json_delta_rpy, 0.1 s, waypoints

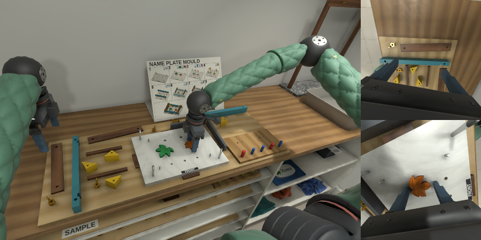R 578 253 48, 0 -1 -100, -99 12 0, 62. L 608 751 184, 0 0 -100, 99 -15 0, 110. Camera 26 570 647, 73 -33 -60, -35 -93 9

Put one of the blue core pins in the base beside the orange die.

{"right": {"position": {"x": -4.4, "y": -14.8, "z": 19.4}, "rotation": {"roll": 0.4, "pitch": -0.4, "yaw": 0.2}}, "left": {"position": {"x": 0.1, "y": -0.1, "z": 0.0}}}
